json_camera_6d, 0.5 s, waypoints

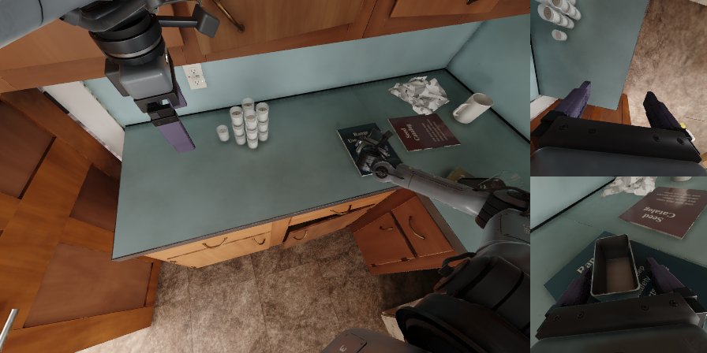R 472 -144 873, 49 -40 77, 83 49 -27, 94. L -147 -95 344, 2 45 89, 30 85 -43, 94. Base. Camera 729, 0 -49 -87
{"right": {"position": [0.472, -0.144, 0.873], "rotation": [0.272, -0.774, -0.571, 0.826, 0.492, -0.274], "gripper": 0.094}, "left": {"position": [-0.147, -0.095, 0.344], "rotation": [0.953, -0.280, 0.119, 0.303, 0.848, -0.435], "gripper": 0.094}, "base": [0.000, 0.000, 0.000]}

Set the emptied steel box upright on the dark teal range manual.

{"right": {"position": [0.442, -0.134, 0.797], "rotation": [0.272, -0.774, -0.571, 0.826, 0.493, -0.274], "gripper": 0.094}, "left": {"position": [-0.147, -0.095, 0.345], "rotation": [0.953, -0.280, 0.119, 0.303, 0.848, -0.435], "gripper": 0.094}, "base": [0.000, 0.000, 0.000]}
